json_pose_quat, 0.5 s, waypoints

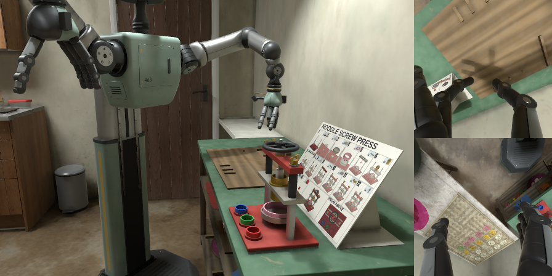R 376 -545 440, 0 0 -100, 0 100 0, 126, tips 0 -75 145, 23 74 147, 0 74 147, -23 74 147. L 469 346 222, -1 0 -100, -11 99 0, 33, tips 0 26 145, 23 -103 129, 0 -25 146, -23 -103 129. Base. Camera 990 -897 469, -56 80 -22, 82 57 -1
{"right": {"position": [0.376, -0.545, 0.440], "rotation": [0.001, 0.000, -1.000, 0.000], "gripper": 0.126, "thumb": [0.000, -0.075, 0.145], "index": [0.023, 0.074, 0.147], "middle": [0.000, 0.074, 0.147], "ring": [-0.023, 0.074, 0.147]}, "left": {"position": [0.469, 0.346, 0.222], "rotation": [0.005, 0.055, -0.998, -0.001], "gripper": 0.033, "thumb": [0.000, 0.026, 0.145], "index": [0.023, -0.103, 0.129], "middle": [0.000, -0.025, 0.146], "ring": [-0.023, -0.103, 0.129]}, "base": [0.000, 0.000, 0.000]}

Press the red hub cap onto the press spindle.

{"right": {"position": [0.376, -0.546, 0.440]}, "left": {"position": [0.460, 0.387, 0.208], "rotation": [0.005, 0.067, -0.998, -0.002], "gripper": 0.034, "thumb": [0.000, 0.027, 0.145], "ring": [-0.023, -0.102, 0.129]}}
